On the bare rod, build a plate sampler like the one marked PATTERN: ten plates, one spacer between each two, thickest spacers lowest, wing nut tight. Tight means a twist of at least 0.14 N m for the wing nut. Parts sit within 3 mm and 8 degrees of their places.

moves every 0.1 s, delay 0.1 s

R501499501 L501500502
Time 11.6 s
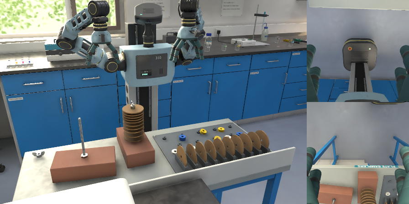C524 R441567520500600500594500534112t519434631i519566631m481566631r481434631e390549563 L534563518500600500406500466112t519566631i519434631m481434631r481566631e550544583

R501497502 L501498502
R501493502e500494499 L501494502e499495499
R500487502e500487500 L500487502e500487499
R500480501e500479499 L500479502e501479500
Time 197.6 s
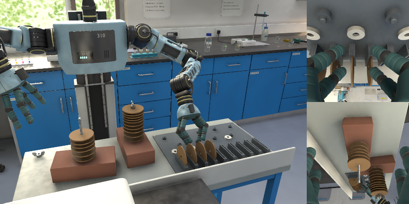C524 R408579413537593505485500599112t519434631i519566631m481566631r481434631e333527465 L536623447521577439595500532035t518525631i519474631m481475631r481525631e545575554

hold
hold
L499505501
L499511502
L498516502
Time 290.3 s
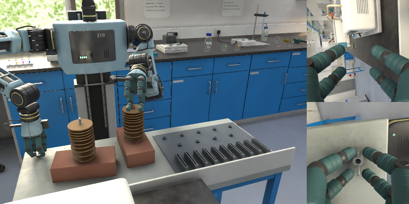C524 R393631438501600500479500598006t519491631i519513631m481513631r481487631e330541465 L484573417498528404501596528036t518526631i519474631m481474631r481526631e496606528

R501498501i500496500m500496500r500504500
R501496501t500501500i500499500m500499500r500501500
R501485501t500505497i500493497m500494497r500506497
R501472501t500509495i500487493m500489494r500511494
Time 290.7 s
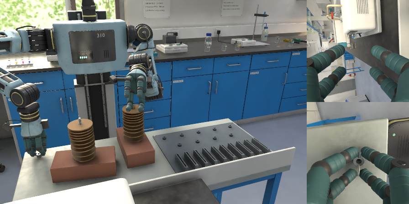C524 R393631438501600500479500598001t519494632i519511631m481509631r481491631e329541465 L484573417498528404501596528036t518526631i519474631m481474631r481526631e496606528

R504453500500495500500t500510494i500484492m500486493r500514493
R508440499500488501500r500512494
R517438495500473501500m500488494
R526443491500460501500
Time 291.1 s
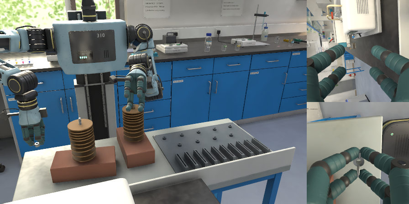C524 R394617437501600499474501596000t519495630i519510630m481508630r481493629e327538467 L484573417498528404501596528036t518526631i519474631m481474631r481526631e496606528

R532449489500451501500t500509496
R535453488500448500500e528480485
R535456488500448500500e530480486
R535459489500448500500
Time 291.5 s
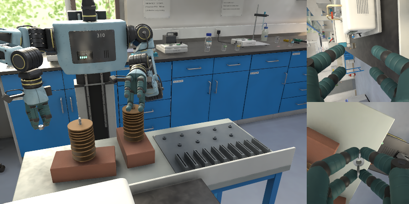C524 R405596433500600500423500564000t519495630i519510630m481508630r481493629e337529462 L484573417498528404501596528036t518526631i519474631m481474631r481526631e496606528

R534462489500448500500
R534466489500447500500
R534471488499447500500
R534475489499447500500
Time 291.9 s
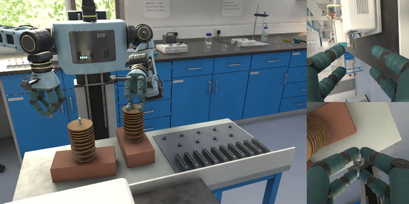C524 R416585429500600500401500514000t519495630i519510630m481508630r481493629e345526459 L484573417498528404501596528036t518526631i519474631m481474631r481526631e496606528

R534478489499448500500
R533481488499448499500e536496492
R533486488500449499500e536497494
R531492489500452499500
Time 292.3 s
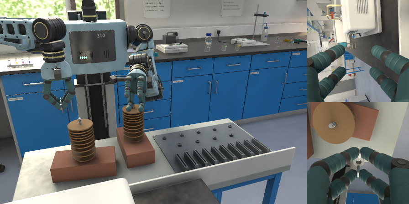C524 R429576424500600500417500445000t519495630i519510630m481508630r481493629e361524455 L484573417498528404501596528036t518526631i519474631m481474631r481526631e496606528

R522506493499465500500
R512518497499480500500
R504518500
hold
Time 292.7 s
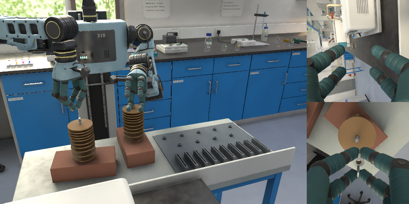C524 R437577422500600500443500418000t519495630i519510630m481508630r481493629e367525454 L484573417498528404500596528036t518526631i519474631m481474631r481526631e496606528

hold
hold
R500500501
hold
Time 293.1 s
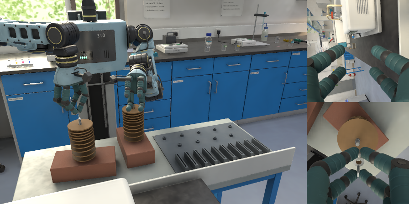C524 R437580422500600500445500417000t519495630i519510630m481508630r481493629e367526454 L484573417498528404501596528036t518526631i519474631m481474631r481526631e496606528

hold
R499500501
L500499501
hold
Ri500484492m500489495r500511495
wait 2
R501500501
R503500500
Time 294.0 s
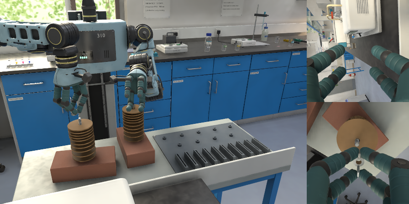C524 R437580421500600500445500417000t519495630i519510630m481508630r481493629e367527454 L484573417498528404501596528036t518526631i519474631m481474631r481526631e496606528

R505500499
R506500498
R506501498
R506501498
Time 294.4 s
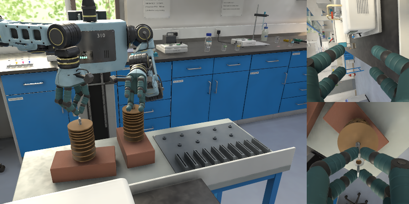C524 R438581421500600500445500417000t519495630i519510630m481508630r481493629e369527454 L484573417498528404501596528036t518526631i519474631m481474631r481526631e496606528

R505501498
R505501498
R505501498
R504502499
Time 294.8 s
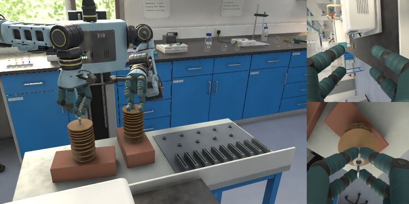C524 R440581420500600500445500417000t519495630i519510630m481508630r481493629e371527454 L484573417498528404501596528036t518526631i519474631m481474631r481526631e496606528

R502503500
R500504501
R500504502
R499505501
